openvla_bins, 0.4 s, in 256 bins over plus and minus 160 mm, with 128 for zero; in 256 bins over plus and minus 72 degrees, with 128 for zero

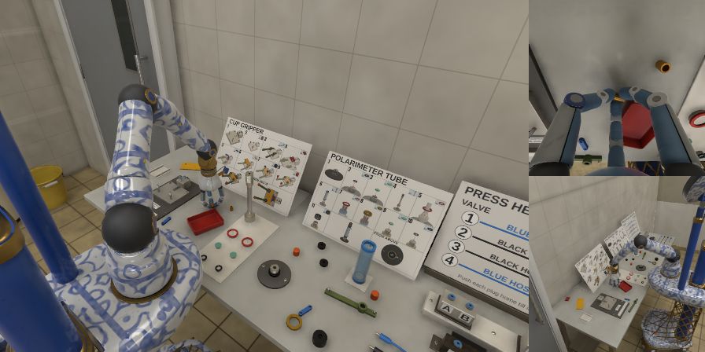R -210 112 1244, -2 82 57, 39 53 -76, 8, tips 0 -11 145, 12 5 145, -11 5 145. Base. Camera 1631, 2 -82 -57

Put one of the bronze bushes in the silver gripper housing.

129 114 119 130 97 103 0 128 128 128 127 129 128 128 128 128 128 128 128
